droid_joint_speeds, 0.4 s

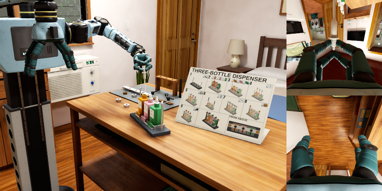R joints 115 21 -101 63 -69 99 132, 555 -125 382, 0 0 -100, 0 100 0, 112, tips 19 -66 131, 19 66 131, -19 66 131, -19 -66 131. L joints 80 130 -108 117 6 46 -31, 361 430 285, 83 -54 -16, 55 83 6, 5, tips 19 10 130, 19 -12 130, -19 -4 131, -19 5 130. Torso joints 792. Base. Camera 1315 -444 548, -70 64 -31, 67 74 1

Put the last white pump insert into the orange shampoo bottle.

[0.00, 0.00, 0.00, 0.00, 0.00, 0.00, 0.00, 0.00, 0.000, 0.000, 0.000, 0.000, 0.000, 0.000, 0.000, 0.000, 0.000, 0.000, 0.000, 0.000, 0.02, -0.02, -0.02, -0.01, 0.02, 0.01, -0.01, 1.00, 0.000, 0.000, 0.000, 0.000, 0.000, 0.000, 0.000, 0.000, 0.000, 0.000, 0.000, 0.000, 0.000, 0.000, 0.000, 0.000]
